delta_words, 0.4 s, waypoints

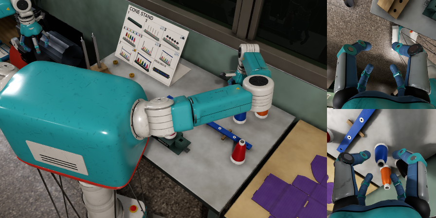R 322 944 995, -1 100 -1, 65 1 76, 60, tips 0 -37 123, 36 0 123, 0 37 123, -37 0 123. L -554 791 1131, 0 100 1, 92 0 40, 58, tips 0 35 123, 35 0 123, 0 -36 123, -36 0 123. Base. Camera 1116, -1 72 69, 100 1 0

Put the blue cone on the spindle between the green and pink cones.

R right 28 down 4 away 1 tipaway 0 open 1t500500500i500500500m500500500r500500500 L right 0 open 1t500501500i501500500m500500500r500500500 B501500500
